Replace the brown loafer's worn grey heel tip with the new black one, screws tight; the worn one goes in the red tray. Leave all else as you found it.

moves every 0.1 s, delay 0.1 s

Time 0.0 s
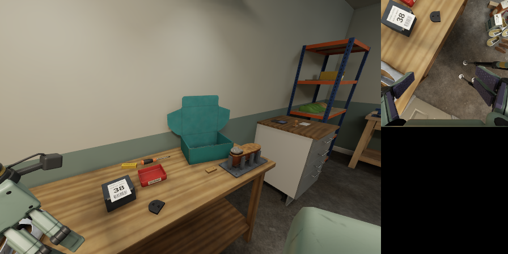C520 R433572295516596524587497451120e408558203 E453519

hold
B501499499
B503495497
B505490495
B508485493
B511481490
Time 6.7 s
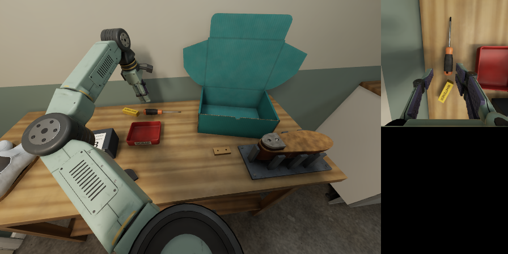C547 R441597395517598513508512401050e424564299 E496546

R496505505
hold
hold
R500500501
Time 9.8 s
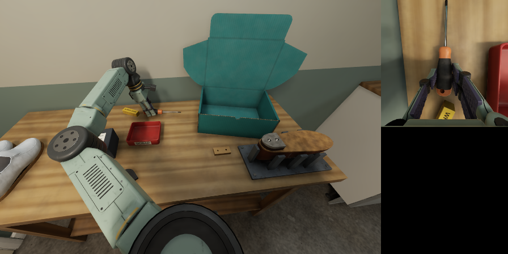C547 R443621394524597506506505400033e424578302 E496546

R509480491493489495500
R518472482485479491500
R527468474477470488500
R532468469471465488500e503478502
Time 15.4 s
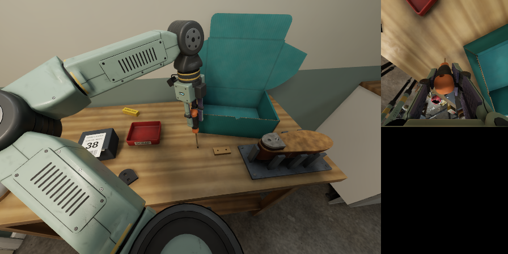C547 R500586339510599493558500581033e425542287 E496546

R501490500
R503486499502503500500e502498502
R507481498506507501500
R517475494512517502500
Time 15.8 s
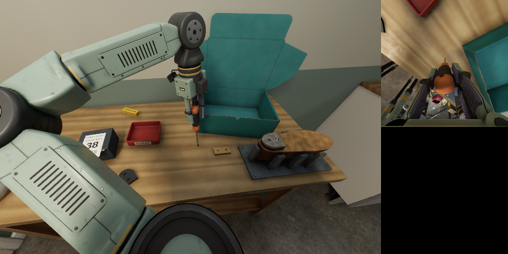C547 R501581339510599494559499580033e426541288 E496546

R528471490517527503500
R537471487518535503500
R541473486515539503500
R544475485511542504500
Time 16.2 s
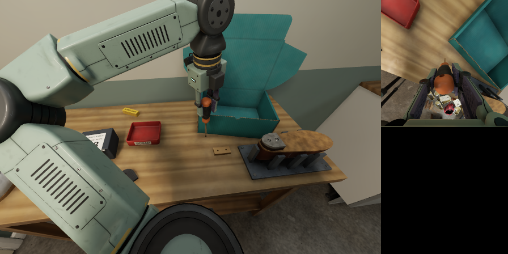C547 R511570336507599513584487552033e430537290 E496546

R545476484507543505500e528496531
R546478482505544506500e534496534
R546480482504544506500e538496533
R547481482503545506500e543495531
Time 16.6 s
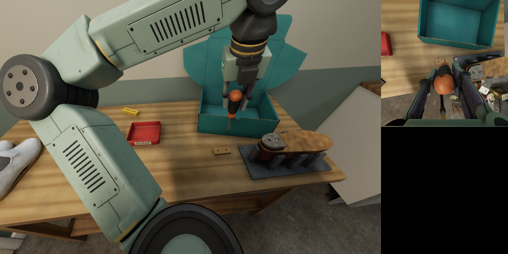C547 R533559328511597520598492482033e446534305 E496546

R547482483502545507500e548494529
R545484483499544508500e554494527
R542486483496542510500e558494523
R536490485494535510500e555495518
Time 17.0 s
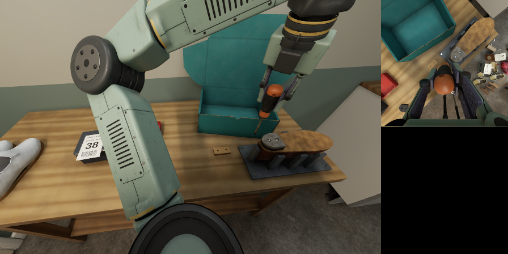C547 R550552321512598514573501431033e462532314 E496546

R526495489494525508500
R513498495497514505500
hold
R500500500
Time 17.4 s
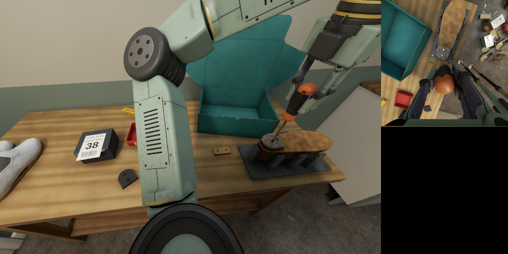C547 R562549316503600503540502408033e480531320 E496546

hold
hold
hold
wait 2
R501500501500517501500
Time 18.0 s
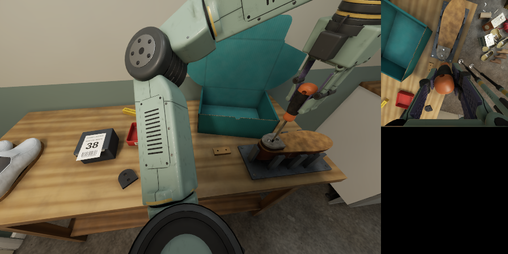C547 R562549316503600504540502408033e481531320 E496546

R502501502500535501500e507508506
R503501503500546502500e505504503
R503501502501550502500e503500500
R503500501501551501500e503499500
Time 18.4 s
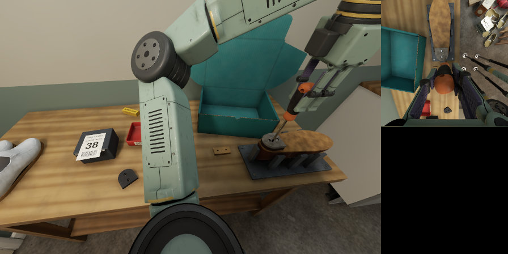C547 R562549317502600502498502400033e483533321 E496546

R502501501501552501500e502500501
R501500501501553501500e501500501
R501500501502553501500e501500500
R501500501502552501500e501500500
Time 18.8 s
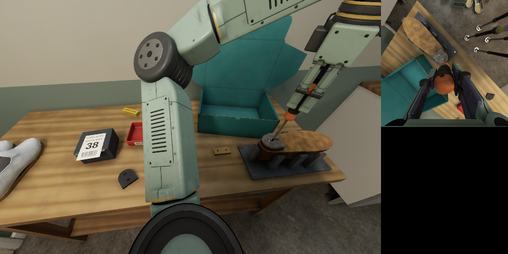C547 R563550318502600502429503429033e483533322 E496546

R501501501501552502500e502500500
R501501502501552502500e501500500
R501500502501552501500e501501500
R500500502501552501500e500500500
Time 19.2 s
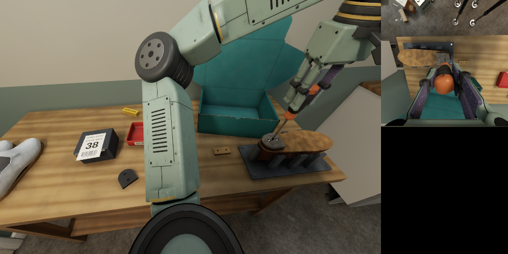C547 R564550318502600502400502499033e484533322 E496546

R500500502501553501500e500500500
R500501503502553502500e500500500
R500501503502551502500e500500500
R500500503501546501500e500500501
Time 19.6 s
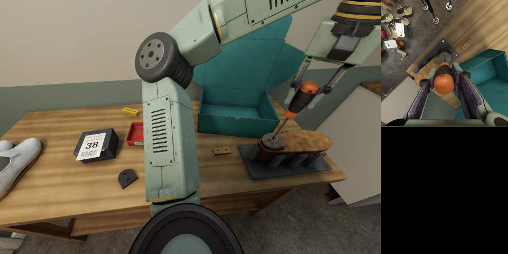C547 R564550319502600503428500569033e484533322 E496546

R500500502500539501500e500501501
R500500501500524501500
hold
hold
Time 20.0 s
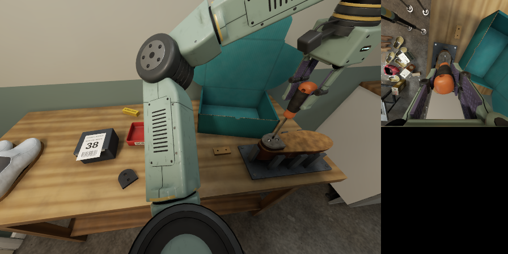C547 R564550320502600502476498597033e485534323 E496546

hold
hold
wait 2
R497501499500505500500e495500499
R493503498500509500500e491501499
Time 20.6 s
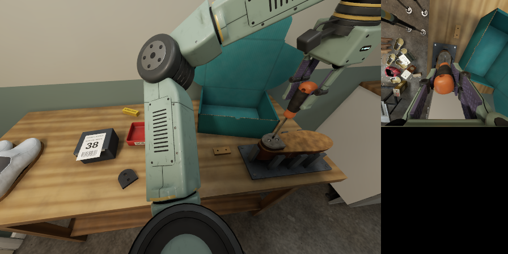C547 R564550320502600502476498597033e485534323 E496546

R494505499
R498506500500502500500
R500505500
R500505500
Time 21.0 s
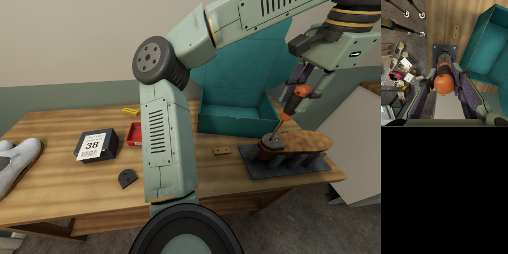C547 R562553320502600502484498599033e482535323 E496546

hold
hold
R501504500499476499500
R502505500499452499500
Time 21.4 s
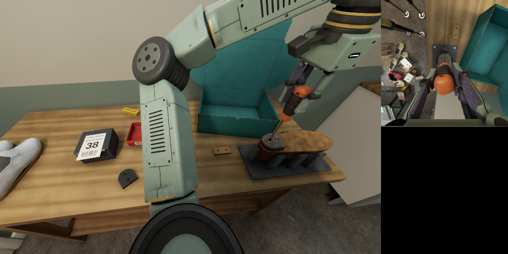C547 R562553320502600502480498598033e482535323 E496546

R502505500499442499500e492486489
R502505501499440499500e497496497
R502504502498439498500e499499499
R502504502498440498500e499500499
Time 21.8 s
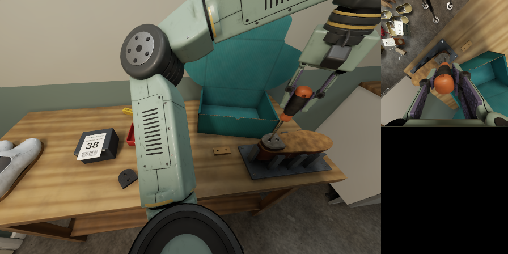C547 R563553320502600503414500550033e480530319 E496546

R502504501499440498500e500502501
R502504501499441498500e501503502
R501503502498441498500e500504503
R501503503498439498500e499503502
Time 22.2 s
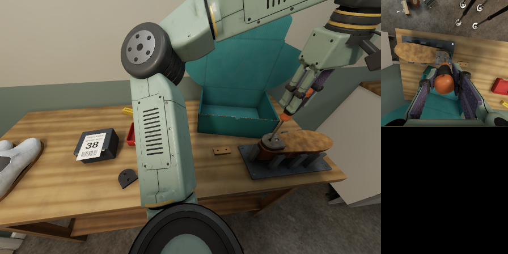C547 R563553320502600503406503466033e480529319 E496546

R500503503499440498500e499502502
R500503502499441498500e497499499
R500504502499440498500e497500499
R500504502498439498500e498503501
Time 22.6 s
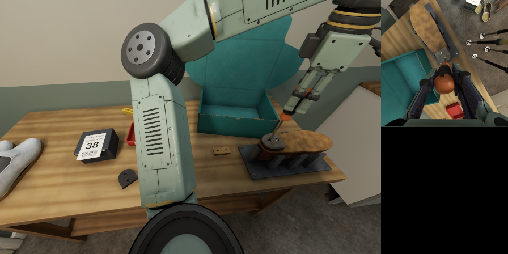C547 R563553321502600503466503406033e480529319 E496546

R499504502499440498500e497502501
R499504502499441498500e496501500
R499504502499440498500e497502501
R499504501498439498500e498503502
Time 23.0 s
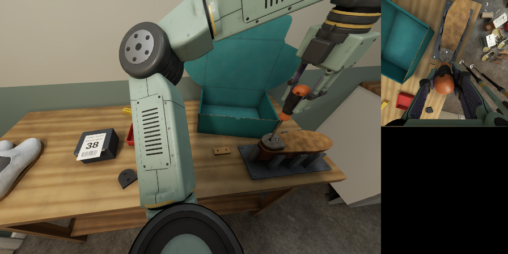C547 R563553321502600503560501420033e479529319 E496546

R499504501499441498500e497503501
R499504500499440498500e497503501
R499504500499440498500e498504502
R499504500498440498500e497500500
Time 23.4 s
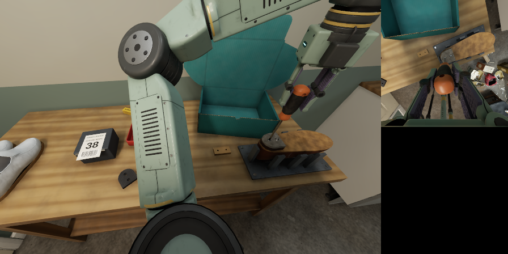C547 R562553321502600503599499484033e479529319 E496546

R500504499498441498500e497500499
R500504499498440498500e499502501
R501504499499441499500e497497497
R501504499499444499500e496494495
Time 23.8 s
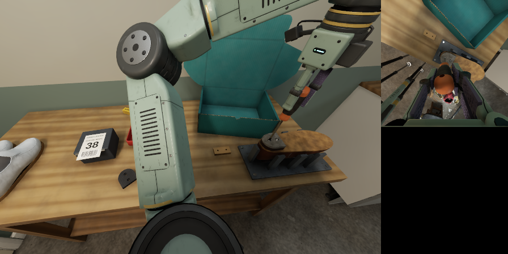C547 R562552320502600503569497572033e478528318 E496546

R500504499499463499500e496497497
hold
hold
R501504501500499500500
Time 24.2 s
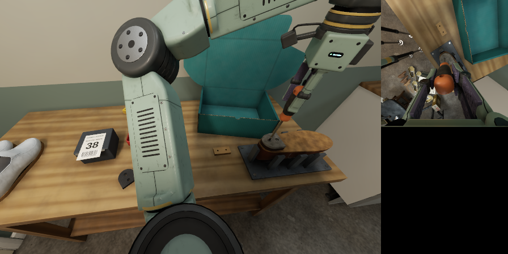C547 R562553320502600503542497591033e477527317 E496546

hold
hold
R500499501500503500500
R500495501500510500500
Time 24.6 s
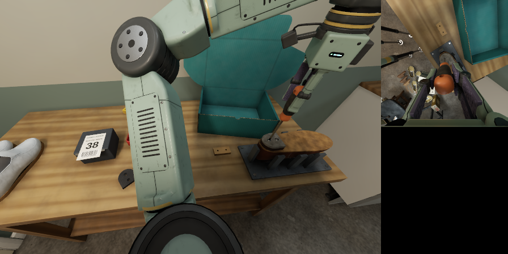C547 R562553320502600503542496591033e477527317 E496546

R500494501500528501500
R500497501501547501500e513521518
R501499502501556501500e512521516
R501500503501557502500e507510507
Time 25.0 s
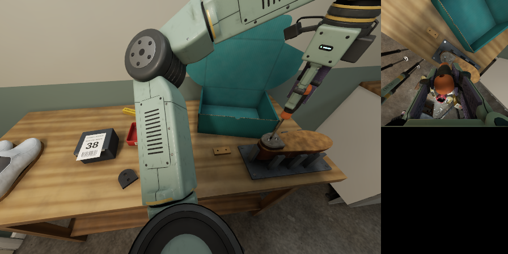C547 R562551321503600502586497551033e481533322 E496546

R501500502502558502500e503501502
R501500501502559501500e501499500
R502500501501557501500e501500500
R502500502501557502500e502500500
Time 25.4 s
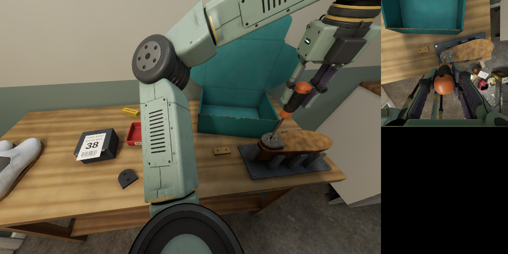C547 R562551321502600502598498479033e482534322 E496546

R502499501502559502500e502499500
R502500500502558501500e501499500
R502500500501558501500e501500500
R502500501501557501500e502500500
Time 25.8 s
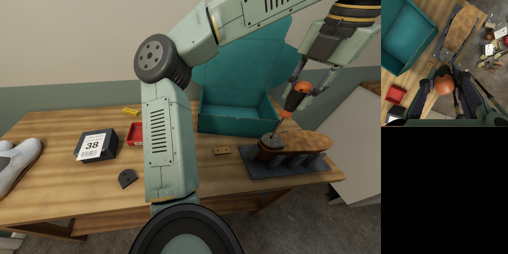C547 R563551322502600503548502412033e483534322 E496546

R502500500501557501500e502500500
R501499499501558502500e502499500
R501500499502559502500e501499500
R501500499501558501500e500500500
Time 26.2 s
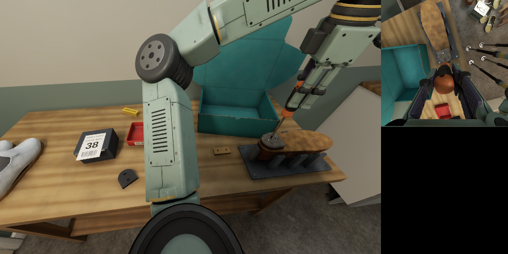C547 R564551322502600502465503406033e484534323 E496546

R500500499501557501500e500500500
R499500499501559502500e500500500
R499500499502557502500e500500500
R499500499501559502500e500500500
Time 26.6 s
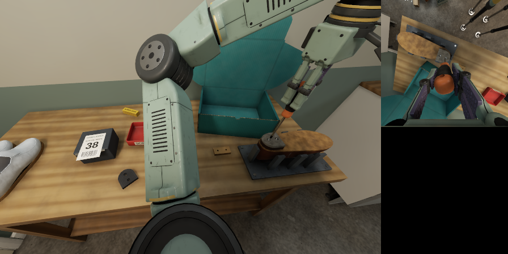C547 R564551321502600503403503475033e484534323 E496546

R499499499501558501500e499500500
R499500499501555501500e498499499
R499500499501540501500e499499499
R500500499501521501500
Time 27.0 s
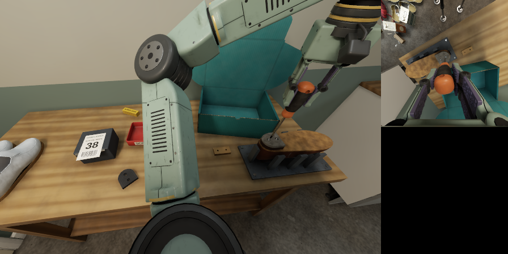C547 R563551321502600502410501543033e483534323 E496546

R500500500500509500500
R500500500
R500499500500500500500
hold
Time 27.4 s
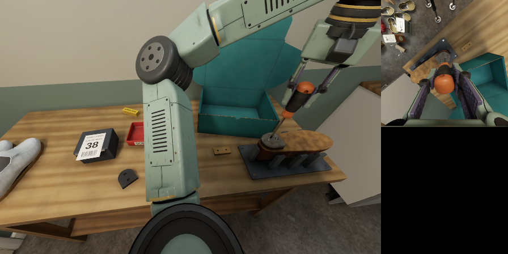C547 R563551321502600502416501554033e484535323 E496546

hold
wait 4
R498500499e496497498
R496501499
R496504499500497500500
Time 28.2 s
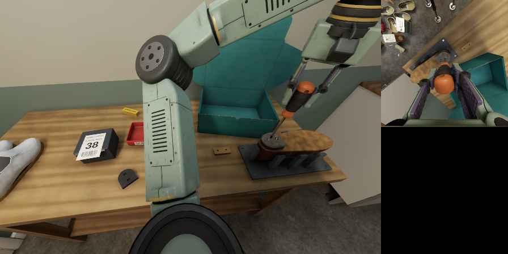C547 R563551321502600502416501554033e483534323 E496546

R499508500500491500500
R501506501499472500500
R501503501499453499500
R501503501499442499500e493487489
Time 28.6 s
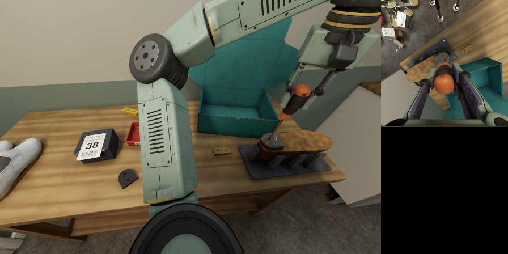C547 R563553320502600503407501538033e481533321 E496546

R501503502498440499500e499497497
R501503502498440499500e502503502
R500503502498441499500e501504503
R500503501499440499500e499500500
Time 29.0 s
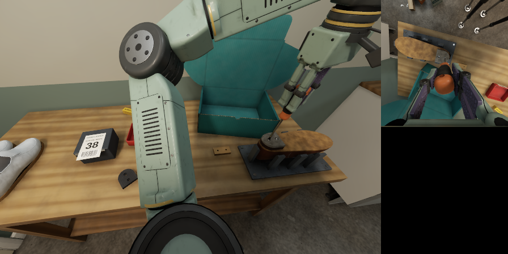C547 R563552321502600503411503455033e479529319 E496546

R500503502498440499500e499499499
R500503502498440499500e499502501
R499503502498441499500e499502501
R499503501499440499500e498502501
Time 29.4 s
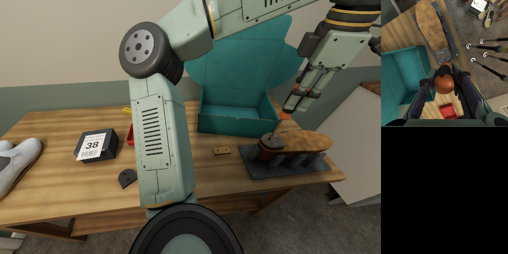C547 R563552322502600503477503403033e479529319 E496546

R499503501499440499500e498503502
R499503501498441499500e498501500
R499503500498441498500e498501500
R499503500499441499500e499503502
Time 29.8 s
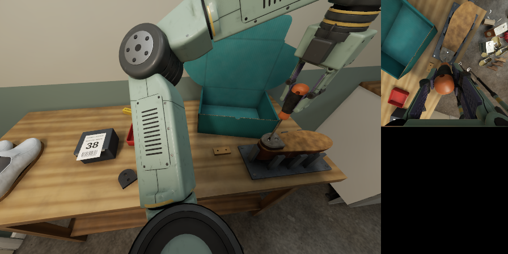C547 R562552322502600502561501421033e479529318 E496546

R499503500499440499500e498500500
R499503500498441499500e497499499
R499503499498440498500e498501500
R499503499498440498500e499503502
